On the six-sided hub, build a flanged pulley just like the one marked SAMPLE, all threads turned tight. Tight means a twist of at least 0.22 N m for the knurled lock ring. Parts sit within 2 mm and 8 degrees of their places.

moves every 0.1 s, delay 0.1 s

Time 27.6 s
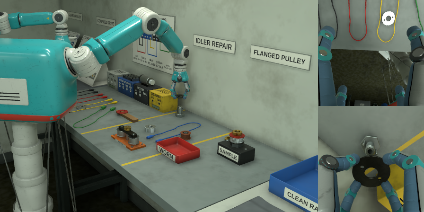C518 R531627706501600500437500578051t500468623i532500622m500533622r468500623e492533659 L384590735500600500599500486126t500573623i573500623m500427623r427500623e312544727

Ri472501488m501471488r529501487
Ri472501488m501471488r529501487
Ri472501488m501471488r529501487
Ri472501488m501471488r529501487
Ri472501488m501471488r529501487
R500503496i472501488m501471488r529501487
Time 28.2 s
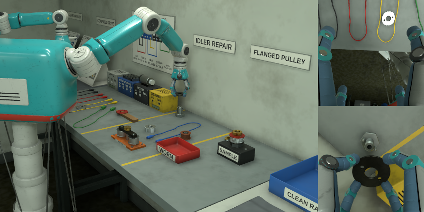C518 R531626706500600500437500578051t500468623i532500622m500533622r468500623e492533659 L384590735500600500599500486126t500573623i573500623m500427623r427500623e312544727

R501510492i472501488m501471488r529501487e507505493
R501517488i472501488m501471488r529501487e510509492
R501522486i472501489m501471488r529501487
R500521488i472501489m501471488r529501487
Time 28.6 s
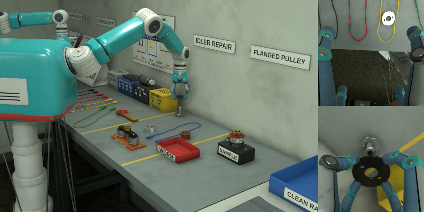C518 R531632702500600500437500578051t500468623i532500622m500533622r468500623e495536657 L384590735500600500599500486126t500573623i573500623m500427623r427500623e312544727

R499515495500500501500i472501488m501471488r529501487
R499509498i472501488m501471488r529501487
Ri472501488m501471488r529501487
Ri472501488m501471488r529501487
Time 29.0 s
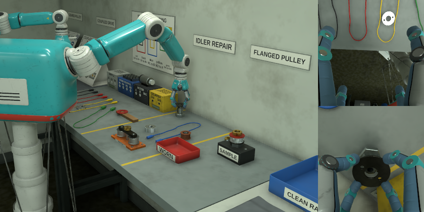C518 R531638700500600500437500578051t500468623i532500622m500533622r468500623e496538657 L384590735500600500599500486126t500573623i573500623m500427623r427500623e312544727

Ri472501488m501471488r529501487
Ri472501488m501471488r529501487
R501499500i472501488m501471488r529501487
Ri472501488m501471488r529501487
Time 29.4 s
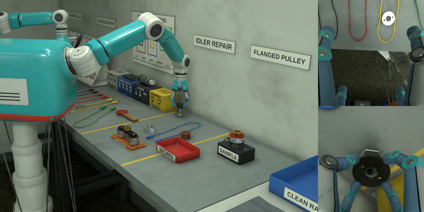C518 R531638700500600500437500578051t500468623i532500622m500533622r468500623e496539657 L384590735500600500599500486126t500573623i573500623m500427623r427500623e312544727

R501500500i472501488m501471488r529501487
R500501500i472501488m501471488r529501487
R500502500i472501488m502471488r529501487
Ri472501488m502471488r529501487
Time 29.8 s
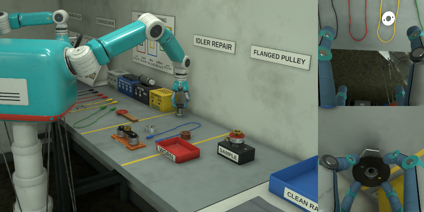C518 R532639701500600500437500578051t500468623i532500622m500533622r468500623e496539658 L384590735500600500599500486126t500573623i573500623m500427623r427500623e312544727

R500500499i472501488m502471488r529501487
R499500499i472501488m502471488r529501487
R499501499i472501488m502471488r529501487
R500501499i472501488m502471488r529501487
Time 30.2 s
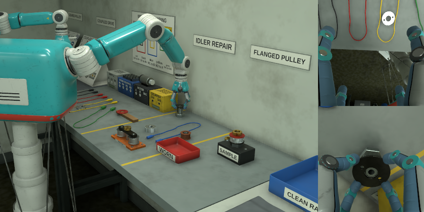C518 R532640701500600500437500578051t500468623i532500622m500533622r468500622e496540658 L384590735500600500599500486126t500573623i573500623m500427623r427500623e312544727

R499503499i472501488m502471488r529501487e495500509
R499503499i472501488m502471488r529501487e487498521
R500501500i472501488m502471488r529501487e486498521
Ri472501488m502471488r529501487e492499512
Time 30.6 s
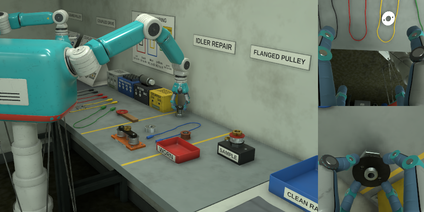C518 R531641701500600500437500578051t500468623i532500622m500532622r468500622e492539665 L384590735500600500599500486126t500573623i573500623m500427623r427500623e312544727

R500499498i472501488m502471488r529501487
R500499498i472501488m502471488r529501487
Ri472501488m502471488r529501487
Ri472501488m502471488r529501487
Ri472501488m502471488r529501487
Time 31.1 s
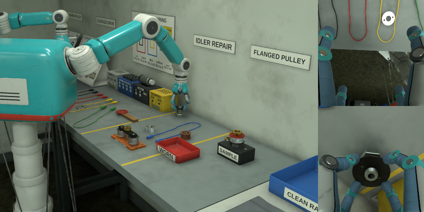C518 R532642700500600500437500578051t500468623i532500622m500533622r468500622e491539665 L384590735500600500599500486126t500573623i573500623m500427623r427500623e312544727

R500499499i472501488m502471488r529501487
R499501499500500499500i472501488m502471488r529501487
R499501498i472501488m502471488r529501487
Ri472501488m502471488r529501487
Rt500520492i472501488m502471488r529501487
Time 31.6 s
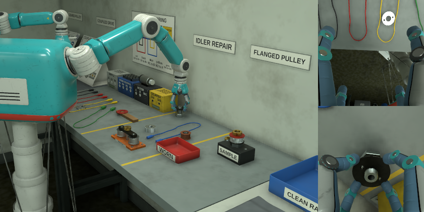C518 R531642700500600500437500578051t500468623i532500622m500533622r468500622e491539666 L384590735500600500599500486126t500573623i573500623m500427623r427500623e312544727

Ri472501488m502471488r529501487
Ri472501488m502471488r529501487
Ri472501488m502471488r529501487
Ri472501488m502471488r529501487
R499499499i472501488m502471488r529501487
Ri472501488m502471488r529501487
R499500499i472501488m502471488r529501487
Ri472501488m502471488r529501487
Ri472501488m502471488r529501487
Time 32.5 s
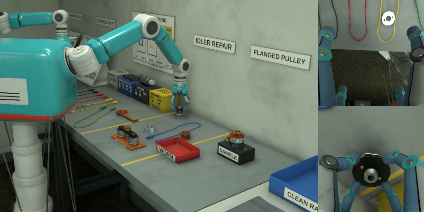C518 R531643700500600500437500578051t500468623i532500622m500533622r468500622e491539666 L384590735500600500599500486126t500573623i573500623m500427623r427500623e312544727

Ri472501488m502471488r529501487
Ri472501488m502471488r529501487
R500497499i472501488m502471488r529501487 L500500499
Ri472501488m502471488r529501487e499500498 L500504499e500507501
Ri472501488m502471488r529501487e498502497 L500509499e500513501
Ri472501488m502471488r529501487e498504496 L500512499e500517501
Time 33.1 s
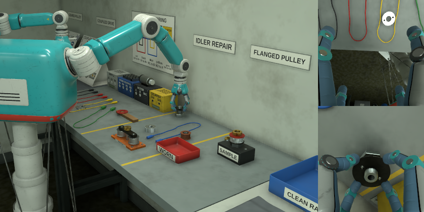C518 R531643700501600500437500578051t500468623i532500622m500533622r468500622e491540665 L384592735500600500599500486126t500573623i573500623m500427623r427500623e312547727

Ri472501488m502471488r529501487e497504495 L500513499e500518501
Ri472501488m502471488r529501487e497505496 L499514499e500518502
Ri472501488m502471488e497505497 L499512499e500516502
Ri472501488m502471488e498504497 L500509499e500512501
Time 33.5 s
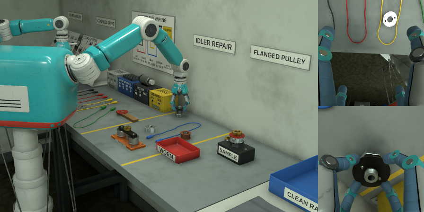C518 R531643700500600500437500578051t500468623i532500622m500533622r468500622e489542664 L384599735500600500599500486126t500573623i573500623m500427623r427500623e312554728

R500499500i472501488m502471488 L500505499e501508501
R500499499m502471488
Rm502471488
Rm502471488
Rm502471488
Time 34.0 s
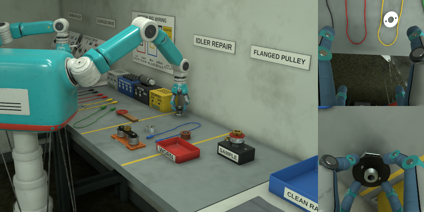C518 R531643700500600500437500578051t500468623i532500622m500533622r468500622e489542663 L384600735500600500599500486126t500573623i573500623m500427623r427500623e312556728

Rm502471488
R500500500m502471488
R500502499m502471488
R500503499m502471488e504503497
R499504499m502471488e505504495
